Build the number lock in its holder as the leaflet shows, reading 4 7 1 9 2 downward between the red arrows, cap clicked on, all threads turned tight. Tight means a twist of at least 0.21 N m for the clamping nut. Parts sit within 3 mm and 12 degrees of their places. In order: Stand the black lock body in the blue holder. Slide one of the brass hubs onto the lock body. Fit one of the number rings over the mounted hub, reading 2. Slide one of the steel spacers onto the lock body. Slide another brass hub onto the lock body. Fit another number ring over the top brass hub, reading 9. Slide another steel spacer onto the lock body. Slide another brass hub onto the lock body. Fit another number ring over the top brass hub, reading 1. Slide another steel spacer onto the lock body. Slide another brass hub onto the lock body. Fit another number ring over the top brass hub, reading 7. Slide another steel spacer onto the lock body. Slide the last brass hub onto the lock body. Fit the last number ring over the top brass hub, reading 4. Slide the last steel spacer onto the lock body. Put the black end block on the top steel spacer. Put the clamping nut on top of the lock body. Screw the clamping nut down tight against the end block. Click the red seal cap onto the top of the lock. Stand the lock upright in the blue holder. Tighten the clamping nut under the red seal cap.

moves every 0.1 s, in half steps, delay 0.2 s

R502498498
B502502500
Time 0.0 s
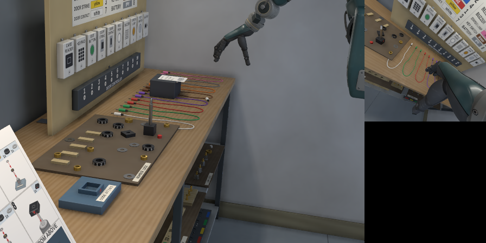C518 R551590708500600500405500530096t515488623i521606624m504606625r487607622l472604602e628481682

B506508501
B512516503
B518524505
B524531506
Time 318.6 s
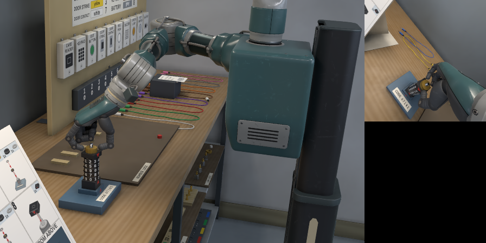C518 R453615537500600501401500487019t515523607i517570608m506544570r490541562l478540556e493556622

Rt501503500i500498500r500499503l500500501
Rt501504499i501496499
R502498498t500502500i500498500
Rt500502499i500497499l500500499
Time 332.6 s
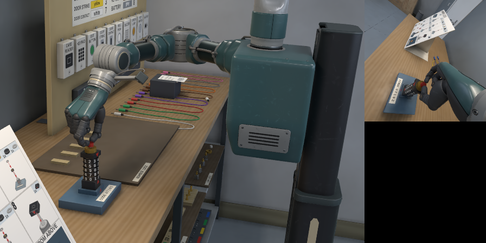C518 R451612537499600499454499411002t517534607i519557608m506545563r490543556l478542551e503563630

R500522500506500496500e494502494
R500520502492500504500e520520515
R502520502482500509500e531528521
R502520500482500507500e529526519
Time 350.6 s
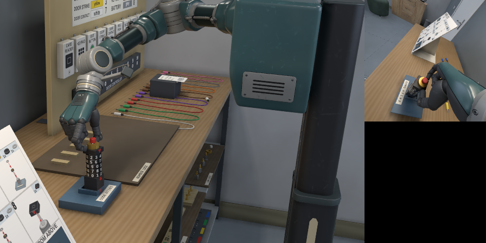C518 R453615537519598492463500407018t518523608i517568609m506545563r490544556l478542550e498540625

Rt500498500i500502500
Rt500497500i500503500
Rt499496500i499505500m500500501
Rt499499499i499504499m500498503r500499502l500499501
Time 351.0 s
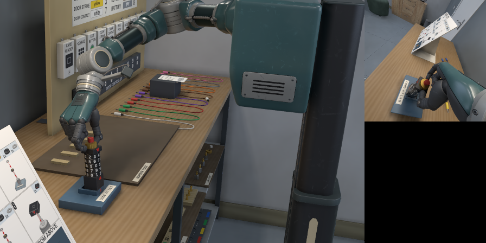C518 R453615537519598492463500407022t518521608i517570609m506545563r490544556l478542550e498540625

Rm500498504
Rm500499503l500499501
R504504498500500498500m500500503r500499502l500500501
R504510498496502490500m500500503l501500501
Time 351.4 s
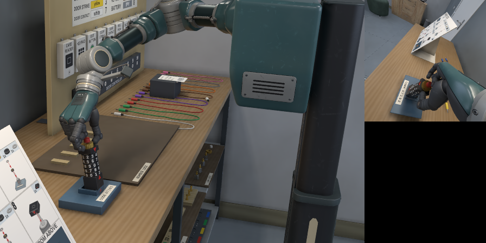C518 R453614537519598492463500407024t517519607i516574608m506543565r490543557l478541551e497540625

R506516496491506480500m500500503l501500501e496522494
R508522498489508474500
R510526500489506474500l500500501
R512526500495504482500m500500505
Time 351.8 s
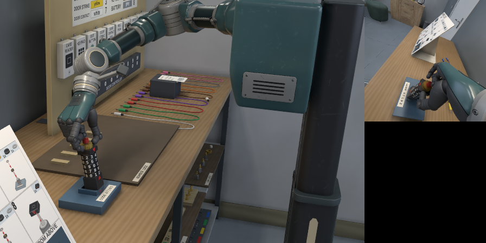C518 R453615536529595486459499409025t517519607i516574608m506544564r490542559l479541553e497542624

R514524500498502490500
Rm500500506
Rm500499507
Rm500499508
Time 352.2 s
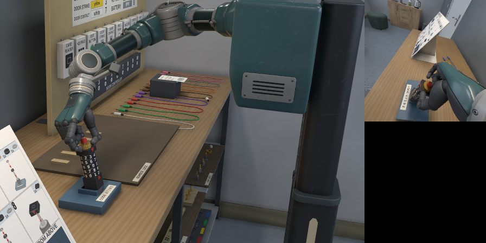C518 R452615536535592482457499410025t517519607i516574608m506545563r490542559l478541553e497545624

hold
R514522500502498500500m500498508
R512520498504498502500m500499508
R510518498506500504500m500499508
R508516498504500504500m500499508
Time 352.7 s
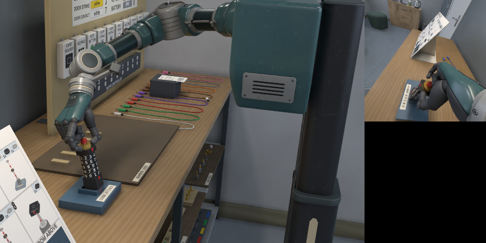C518 R452615536534593483458499409025t517519607i516574608m506544564r490542559l478541553e497545624

R508514498504500504500
R508514498504500502500
hold
R510514496
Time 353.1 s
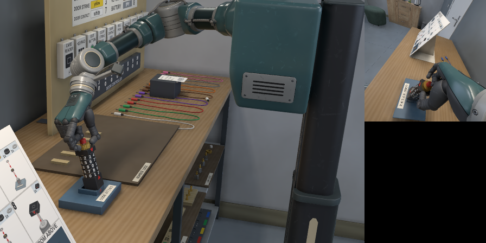C518 R451615537529594485457499410024t517519607i516574608m506543567r490542559l478541553e497543624

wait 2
Rt500505500i501496500m500501510r500498507l501498506
Rt500506500i501495500m500501508
Ri501495500m500501507
Ri500495500
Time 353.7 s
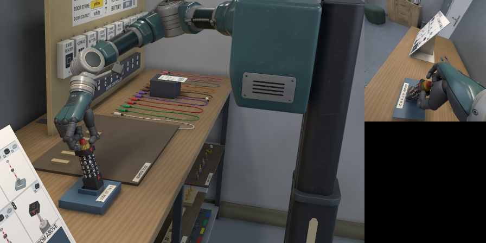C518 R451615537529595485457499410020t517522607i517572608m507542569r490540563l479539557e497543624

Ri500495500
Rt500501500i500495500
Rt500503500i500500499
Rt501504499i500501499
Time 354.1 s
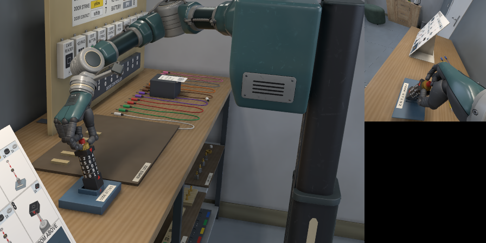C518 R451615537529595485457499410013t517526607i517566608m507543569r490540566l479539559e497542624

Rt501504500
Rt501503498i501495498m499501505
Rt501510495i502488495m500501502r500501498l500501498
Rt501517491i503483491m500501499r500500497l500500497
Rt501519491i503483491m500501498r500500497l501500497
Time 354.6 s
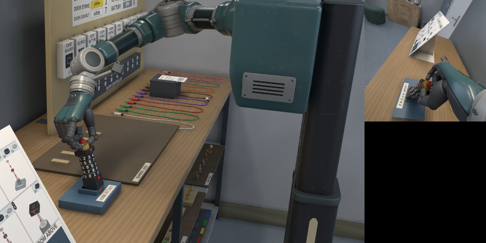C518 R451615537529595485457499410011t518528607i517566607m506543569r490540566l479539559e497542624

Rt502520491i504482491m500500497r500500497l501501497
Rm500500497r500500497l501501498
Rm500500497r500500497l500500498
Rt501519491i497488494r500500497l500500498
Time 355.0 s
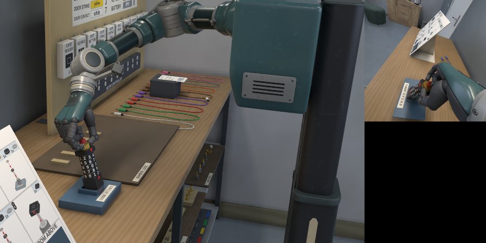C518 R451615537529595486457500410012t518528606i519564607m506545566r490540562l479539556e497543624

R508510498500500500500t501509497i498494499r500501497l500500498
Rt501509497i499492498l500501498
Rt502511495i502490496r500501498
Rt500494503i499502504m500499511r500499508l500499507
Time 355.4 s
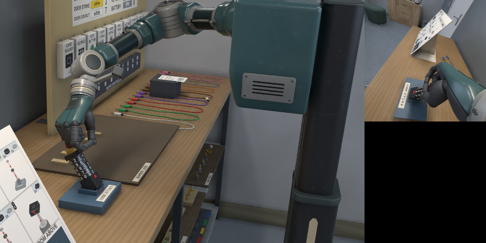C518 R452617536530594486458500409000t518541602i520553603m506545563r490540559l479540553e497543624

Rt500499503i499499503
Rt500502502
hold
Rt500505497i500495497r500501500
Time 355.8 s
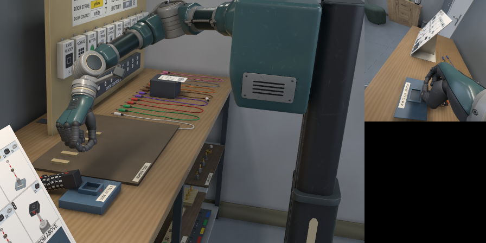C518 R452617536530594486457500409000t518539606i519553607m506543572r490540564l479539558e497543624

Rt500502498i500496498m500500497r500500497l500500497
hold
Rm500500497r500500497
Rm500500497l500501498
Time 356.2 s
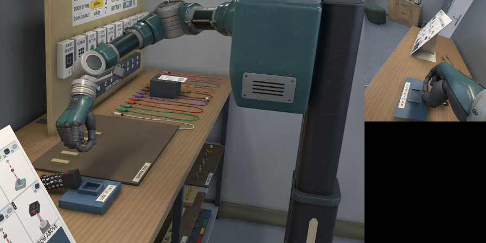C518 R452617537530594486457500409000t517540606i519551608m507544571r490540563l479539557e497543624

Ri500498499r500501498
hold
hold
Rt500502499i500499499
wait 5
Rt501498503i500502504m500499503
Rt500487512i497519515m499500518
Rt495466518i500538518m498516543r500500502l501500501
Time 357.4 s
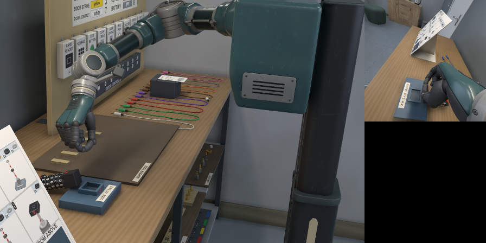C518 R452617537530594486457500409000t517540606i519552608m507544569r491541561l478540555e497543624

Rt496456513i505547509m498552550r499500503l501499502
Rt499466504i505530501m499555534r499501503l500498503
Rt502482499i505515498m502539511r500500502l500499503
Rt501491498i502505499m502518500r500500502
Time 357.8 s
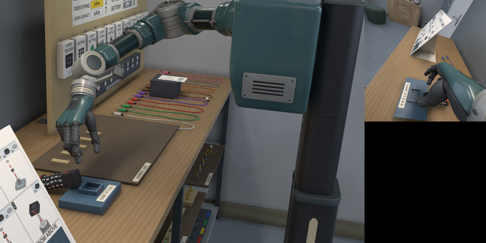C518 R452617537530594486457500409070t514501625i521597626m504575622r490541563l479539557e497543624

Rm501510500
hold
R498498498t500505501i500496501m500494500
R484498501502496500500t500511502i500491501m500488500r500499501
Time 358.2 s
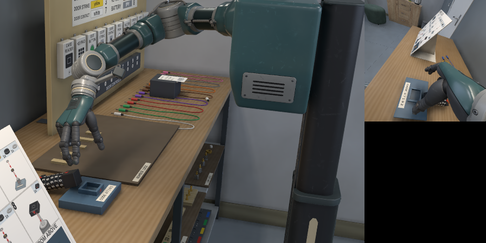C518 R452617537530594486457500409096t515488623i523604625m506606625r490541565l479539559e497543624

R468498505502492500500t500512501i500490500m500488500
R448502510500490500500t500512500m500488500
R438506514500488502500t500510500i501498498m500488500e469514465
R435514516500488502500t500510500i501495499m500495500
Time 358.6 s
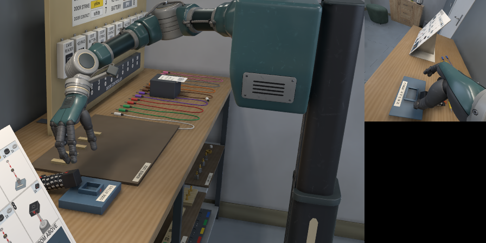C518 R448616538530595488461500408078t515500625i523592627m506593625r490540566l479539559e495544622

R438518514502488502500t500504500i500490500m500496500
R444528514502490500500t500503500i500496500
R450530512502490500500t500502500i500496500
R462528511500492502500t500504500i500499500m500498500r500500499
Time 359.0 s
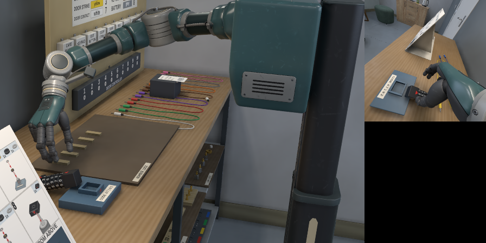C518 R434620541531595490469500405060t515510625i524585626m506584625r490540566l479539559e489548614

R474518505t500499500i500500499m500499500r500501500
R488508504t500502500i500499500m500498500
Rt500499500m501500500
hold
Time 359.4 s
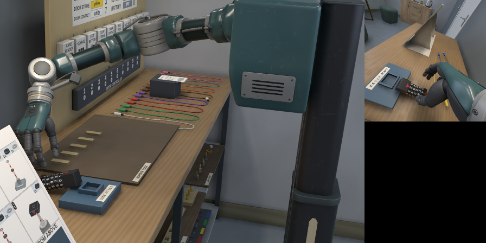C518 R427625544532594491473500404056t515511625i524584625m506582625r490540566l479539559e485553606

Rm500501500
R502504498502498500500
R500518498502494502500
R498532498502490504500
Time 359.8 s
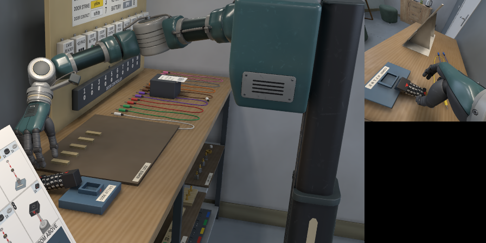C518 R426625544531595491473500404056t515511625i524583626m506582625r490541566l479539559e484554606

R496540498502488506500e489518472
R496542498502488508500
R498538498502492506500
R500534498502496502500
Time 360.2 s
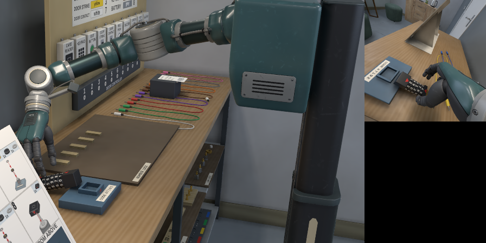C518 R426632544529596494481500402056t515511625i524583626m506582625r490541566l479539559e483556602

R502528498502498502500
R502526498
R502522498
R502520498
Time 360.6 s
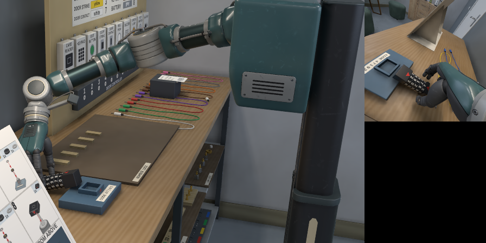C518 R425639544527596496484500401056t515511625i524583626m506582625r490541566l479539559e482560599

hold
R502502498
hold
hold
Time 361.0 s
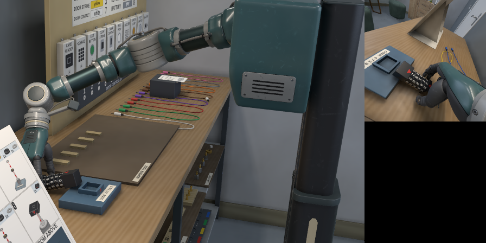C518 R425642544527596496484500401056t515511625i524583626m506582625r490541566l479539559e482563597

hold
R500500498500500494500
R498498500498500486500
R498498498497500484500
R500498498496500486500
hold
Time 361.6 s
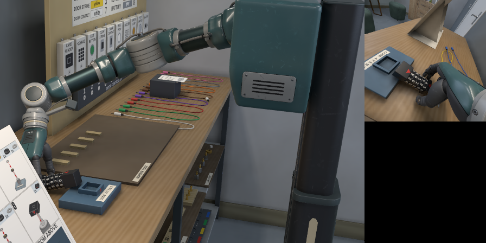C518 R425642544531595495484500401056t515511625i524583626m506582625r490541566l479539559e481563594

hold
hold
hold
hold
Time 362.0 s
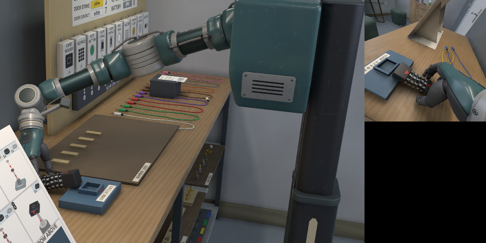C518 R425642544538592493484500401056t515511625i524583626m506582625r490541566l479539559e480565589

hold
R504498496
hold
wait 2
Rt500504500i500495500m500495500
